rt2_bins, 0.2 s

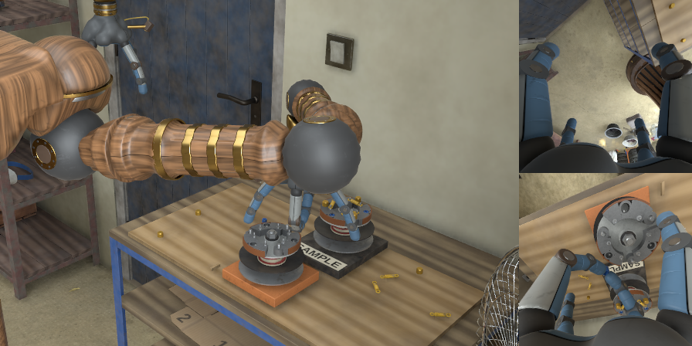R 481 -489 163, 0 -1 -100, 97 23 0, 6, tips 0 -13 162, 117 0 177, 0 13 162, -116 0 177. L 665 187 313, 0 0 -100, 0 -100 0, 195, tips 0 110 179, 110 0 179, 0 -110 179, -110 0 179. Camera -689 -1043 900, 79 44 -43, 50 -87 2

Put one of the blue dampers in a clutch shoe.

0 124 137 115 128 129 129 255 128 128 128 128 128 128 128 128 128 128 128 128 128 128 128 128 128 128 0 128 128 128 128 128 128 128 128 128 128 128 128
